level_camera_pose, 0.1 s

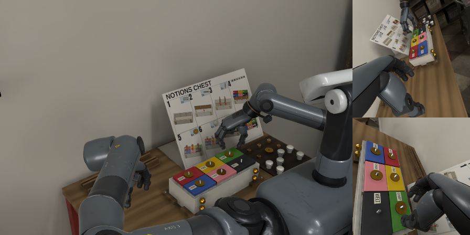R 196 807 1202, 0 100 2, -100 0 3, 41, tips 17 19 123, 26 76 125, 6 76 124, -13 40 66. L -113 727 845, 0 100 1, -43 0 -90, 66, tips 17 -6 124, 27 -88 125, 6 -88 125, -13 -40 67. Base. Camera 936, 0 50 87, 100 0 0
R549702551500600502400500503041t500500500i500500500m500500500r500500500 L472682461500600501457500410066t500500500i500500500m500500500r500500500 B500500500

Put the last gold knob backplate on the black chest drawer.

R558698557500600501400500498043t500498500m500501500r500500501 Li501499500
